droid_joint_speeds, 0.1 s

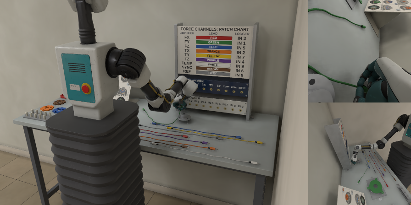R joints 37 3 62 37 -73 -91, 625 -166 34, 39 -7 -92, 18 98 0, 0, tips 16 37 106, 19 52 109, 7 45 65, -10 43 57, -21 41 52. Torso joints 439. Base. Camera -928 -732 736, 84 41 -36, 42 -91 -5

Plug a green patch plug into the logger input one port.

[0.07, 0.01, -0.13, 0.02, 0.04, -0.04, 1.00, 0.000, 0.000, 0.000, 0.000, 0.000, 0.000, 0.000, 0.000, 0.000, 0.000, 0.000, 0.000, 0.000, 0.000, 0.000, 0.000, 0.000, 0.000, 0.00]
